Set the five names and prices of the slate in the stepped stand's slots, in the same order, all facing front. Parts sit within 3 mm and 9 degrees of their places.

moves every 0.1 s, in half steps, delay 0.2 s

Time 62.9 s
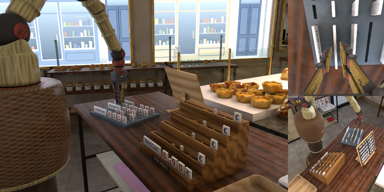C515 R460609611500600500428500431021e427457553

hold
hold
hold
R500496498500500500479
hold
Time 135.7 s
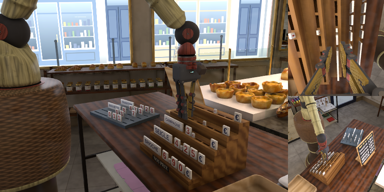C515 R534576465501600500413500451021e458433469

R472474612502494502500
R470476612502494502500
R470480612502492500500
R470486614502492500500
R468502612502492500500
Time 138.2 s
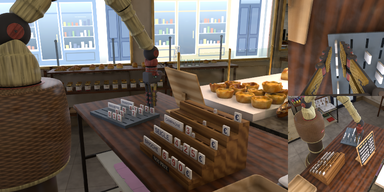C515 R507603579500600500428500431021e452456533

hold
hold
R503498494
hold
R501496494
hold
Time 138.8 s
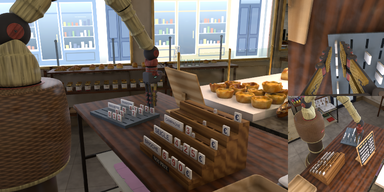C515 R508604579500600500428500431021e452456533

hold
hold
R500510498
R500524496
R498534496
R498532498
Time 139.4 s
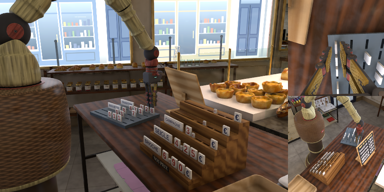C515 R508605579500600500428500431021e453458533

R498520498
hold
hold
hold
hold
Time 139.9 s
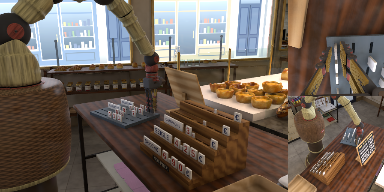C515 R508611579500600500428500431021e454462534

R500496498500500500479
hold
hold
hold
R498496496
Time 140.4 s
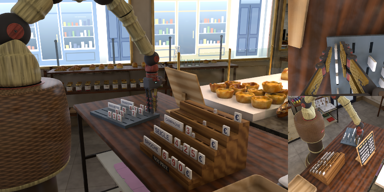C515 R508611579500600500428500431021e454462534

hold
hold
hold
hold
hold
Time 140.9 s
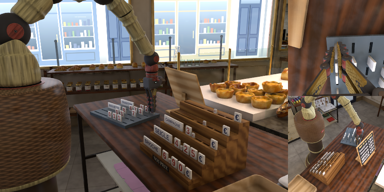C515 R508611578500600500428500431006e454462534

hold
hold
R500490498
R500476498
R500450498
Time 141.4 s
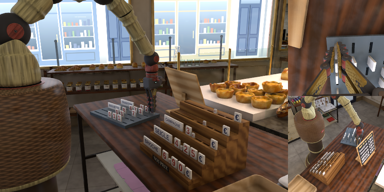C515 R508611578500600500428500431005e454462534

R498422496
R502410482
R508418458500502500500
R516438431
R524454408500504502500
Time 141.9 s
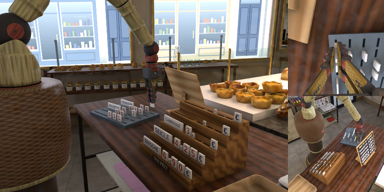C515 R508594576501600500428501431005e450449529

R529460394500506502500
R530462388500506500500
R528460388498506500500
R528460388498506500500
R527462390498506500500
